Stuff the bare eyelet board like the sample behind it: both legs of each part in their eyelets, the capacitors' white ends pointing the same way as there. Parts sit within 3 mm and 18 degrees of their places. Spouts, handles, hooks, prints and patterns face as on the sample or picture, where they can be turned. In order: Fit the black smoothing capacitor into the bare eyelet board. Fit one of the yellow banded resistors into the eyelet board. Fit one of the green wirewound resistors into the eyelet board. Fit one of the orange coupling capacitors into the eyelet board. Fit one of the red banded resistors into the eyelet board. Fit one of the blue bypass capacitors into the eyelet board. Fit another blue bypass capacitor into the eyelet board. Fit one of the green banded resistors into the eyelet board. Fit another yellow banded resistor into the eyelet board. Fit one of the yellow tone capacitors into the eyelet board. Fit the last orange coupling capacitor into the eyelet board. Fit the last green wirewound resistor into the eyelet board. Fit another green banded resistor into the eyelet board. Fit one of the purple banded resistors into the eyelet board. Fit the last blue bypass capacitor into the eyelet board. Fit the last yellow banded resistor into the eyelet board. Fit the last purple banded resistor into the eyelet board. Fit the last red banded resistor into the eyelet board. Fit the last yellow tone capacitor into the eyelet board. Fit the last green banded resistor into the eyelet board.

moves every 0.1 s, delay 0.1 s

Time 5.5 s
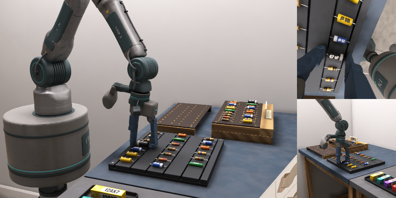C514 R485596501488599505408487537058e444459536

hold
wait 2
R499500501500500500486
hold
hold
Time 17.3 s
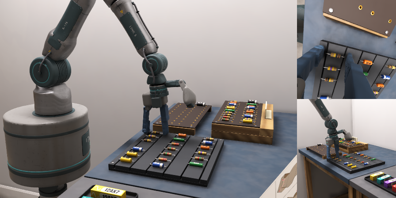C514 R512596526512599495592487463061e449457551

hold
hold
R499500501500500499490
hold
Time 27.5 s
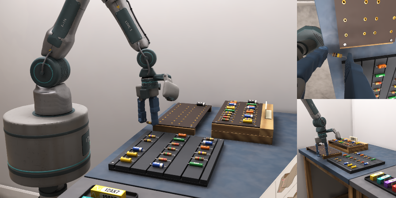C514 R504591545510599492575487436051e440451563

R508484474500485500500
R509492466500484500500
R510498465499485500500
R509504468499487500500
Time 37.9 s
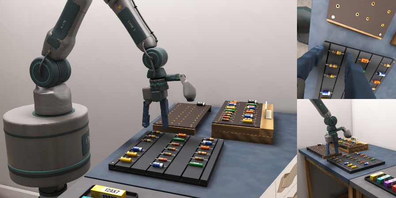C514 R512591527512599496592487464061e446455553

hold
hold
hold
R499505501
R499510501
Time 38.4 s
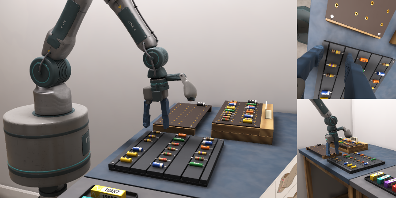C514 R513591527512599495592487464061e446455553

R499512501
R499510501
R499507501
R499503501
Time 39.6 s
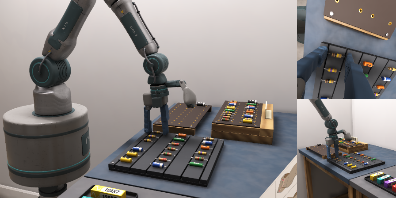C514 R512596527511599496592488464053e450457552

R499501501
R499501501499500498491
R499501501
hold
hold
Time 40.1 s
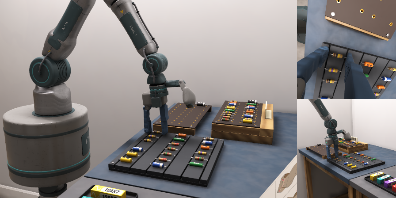C514 R512596527511599496592488464050e449457552

R500500500499501499493
R499499501
R499497501
R499495501500500498500
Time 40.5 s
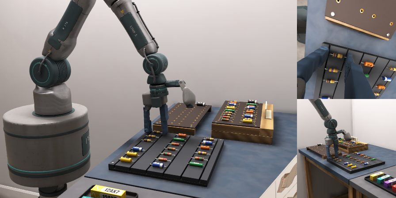C514 R512596527511599495592488463049e449457552

R499492501
R499490501
R499489501
R499487501
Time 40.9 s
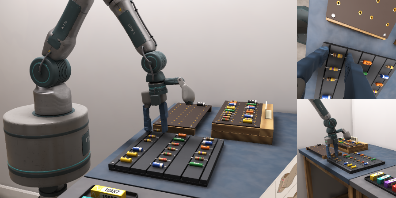C514 R512593528513599495592486463049e446455553

R500483505
R503480513
R508480525
R514482537
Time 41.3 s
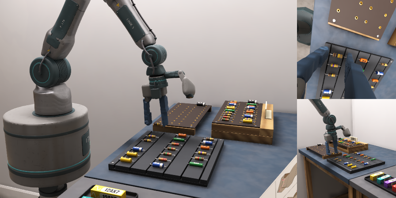C514 R513587531513599495592486463049e442452557

R517486545500500501500
R518489549
R518492550
R519493551
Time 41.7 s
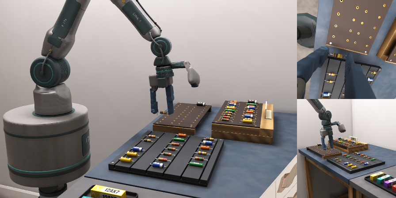C514 R519582547512599494592487463049e443452564

R519495551
R519497551
R519498550
R519498550
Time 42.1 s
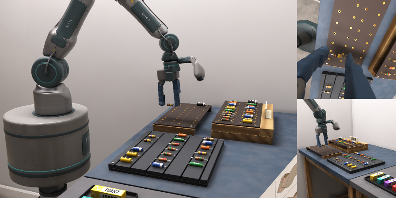C514 R529580571512599494592487463049e449454574

R518500550
R519501550
R519502550
R519503549
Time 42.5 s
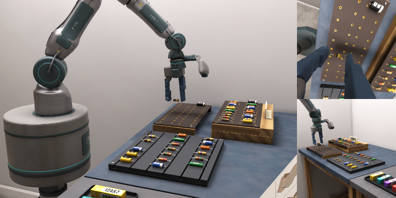C514 R536580590512599494592487463049e453458581

R518505549
R518507549501499500500
R518510546
R516512540501500500500
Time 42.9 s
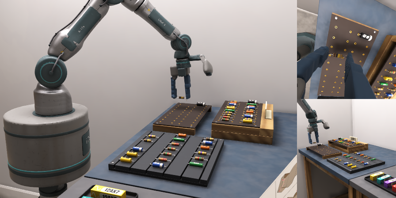C514 R545583614511599494592488464049e463468594

R511513530
R506513518
R503510508
hold
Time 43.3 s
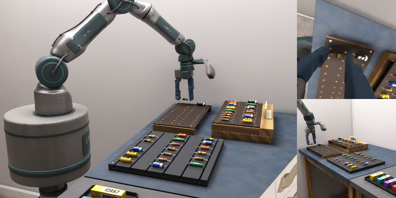C514 R550589625511599494592488463049e467473599

R499500499
hold
hold
hold
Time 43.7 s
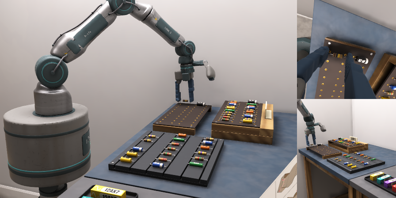C514 R550590626511599495592488463049e467474600

hold
hold
R499498497
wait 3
R499499499
R499501499
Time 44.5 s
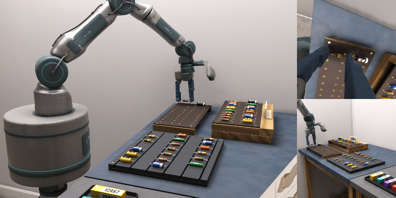C514 R550590625511599495592488463049e467474599

R498503499
R498504499500501500500
R499503499
R499503499
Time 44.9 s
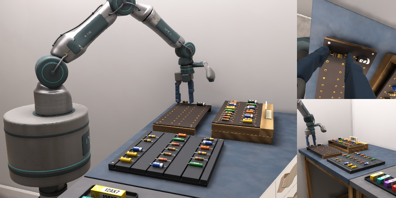C514 R550592625511599495592488463049e468475600

R499503499
R499503499
R499502499
hold
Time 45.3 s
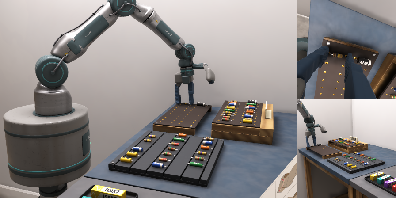C514 R550594625511599495592488463049e469476600

hold
R499499499500500499510
R499499499500500499507
hold
hold
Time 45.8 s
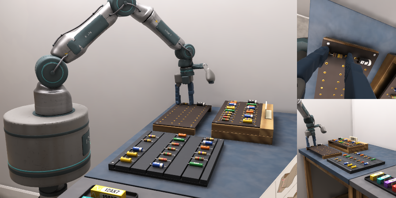C514 R550594625512599495592487462052e469475600

R499495499
R499487498
R498480491
R495478476
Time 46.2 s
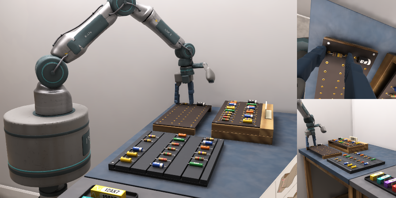C514 R550591625512599495592487463056e467473599

R493480462500500500504
R492484452
R492488449
R491491447
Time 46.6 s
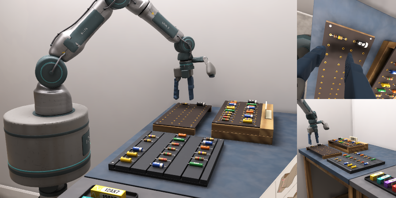C514 R547584609512599495592487463060e462466589

R491492447
R491494447500500500500
R491495447
R491496447
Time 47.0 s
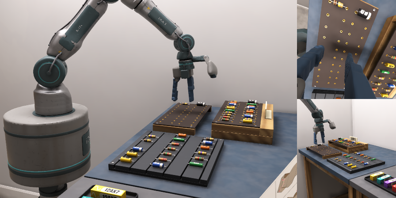C514 R544581589512599496592487463060e459462581

R491497447
R491498447
R491499447499500500500
R491500448
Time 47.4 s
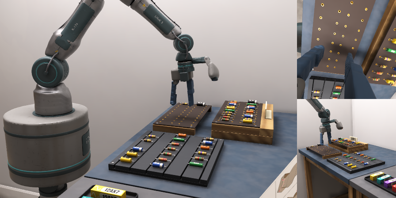C514 R540580564512599496592488463060e456459568

R491500448
R491501448
R491502448
R491503448
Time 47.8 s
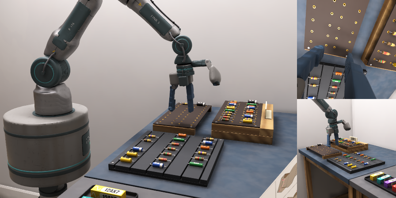C514 R537581544512599496592487463060e455459561

R491505448499500499500
R491507449
R492508452
R493511457
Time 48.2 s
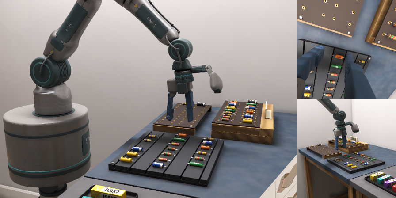C514 R533584519513599496592487463060e455462548

R494512466
R495512479
R497509490
R499505498
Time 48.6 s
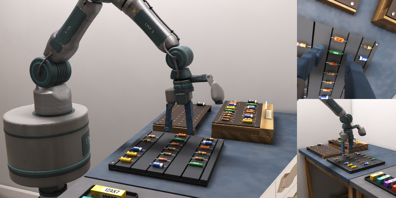C514 R532589507512599496592487463060e457465543

hold
hold
hold
hold
hold
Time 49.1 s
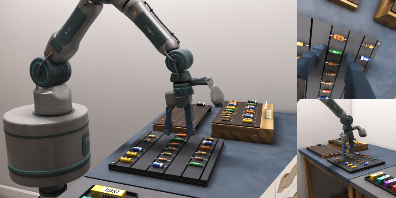C514 R532591506513599495592487463060e457466542

R499498502
R499498503
hold
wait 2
R498504501
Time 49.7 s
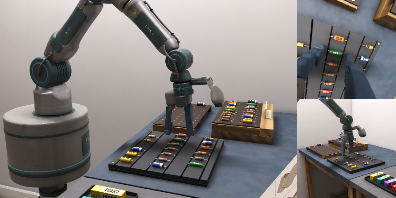C514 R532591506513599495592487463060e457465542

R498510501
R498512501
R499510501
R499506501
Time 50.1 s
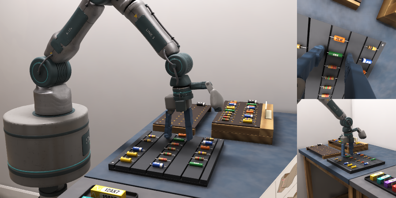C514 R531595506513599495592487463060e459467541

R499504501
R499501501500499500500
hold
hold
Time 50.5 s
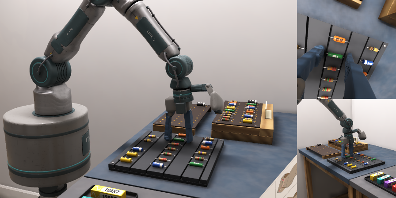C514 R531596506512599496592487464060e460468541

R499501500499500499491
hold
hold
hold
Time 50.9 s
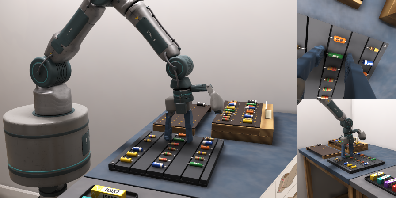C514 R531596507511599496592488464056e460468541

R501500500
R500500500
R499500501
hold
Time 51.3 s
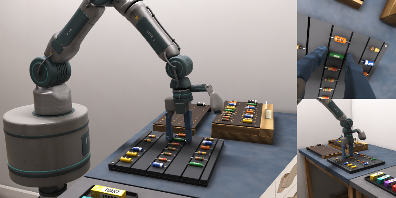C514 R531596507511599495592488464052e460468541

hold
R499501501
R499501501500500499492
hold
hold
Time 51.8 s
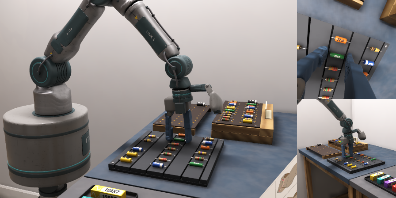C514 R530596507511599496592488464050e460468541

hold
R500500500
R499499501499500498492
R498497501
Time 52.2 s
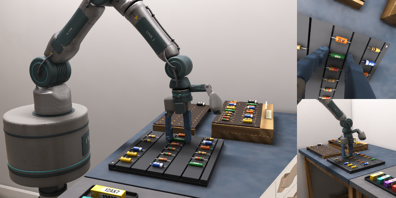C514 R530596507512599496592488463049e459468541

R498495501
R499492501
R499490501
R499488501
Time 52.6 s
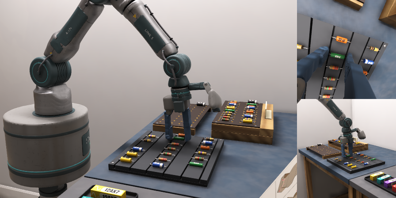C514 R530595507513599495592486464049e458467542

R499486501
R501483505
R504480514
R508479527
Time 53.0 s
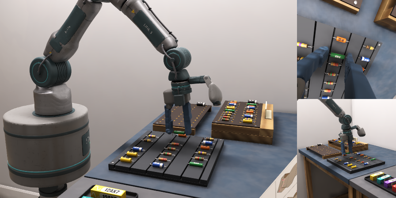C514 R531588509513599495592486463049e455463545

R512481540
R515486548
R517489552
R517492553501500501500
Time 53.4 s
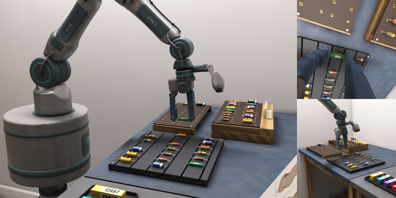C514 R536582525513599494592486464049e455461552

R516493553
R517495553
R517497553
R517498553
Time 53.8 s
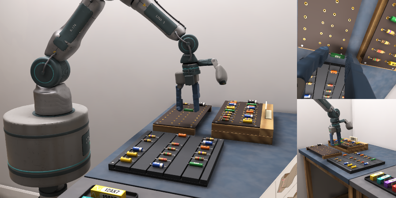C514 R545580550511599495592487463049e459462564

R517498553
R516499553
R517501553
R517502552
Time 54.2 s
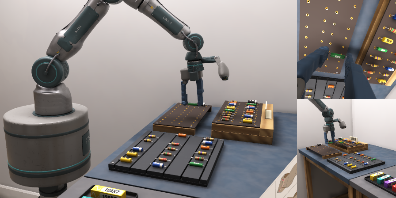C514 R552580573511599495592487463049e464465574

R517503552
R517504552
R517507552
R516510549
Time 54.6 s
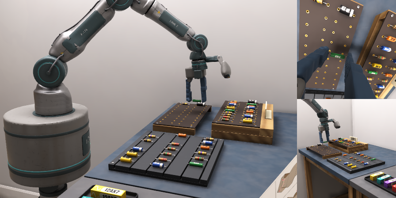C514 R559582592511599495592487463049e468470582

R514512544
R510513533
R506513520
R503510509
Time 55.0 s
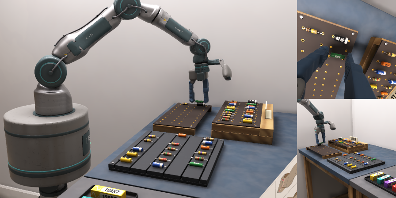C514 R565589610511599495592487463049e475480592

R501504502501500500500
hold
hold
hold
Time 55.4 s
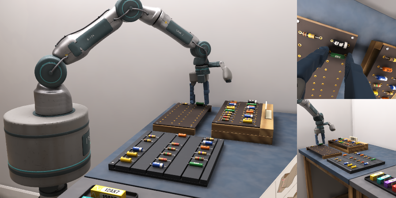C514 R566590611511599495592488463049e476481593

R499499499
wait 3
R498499498
R498499497
hold
hold
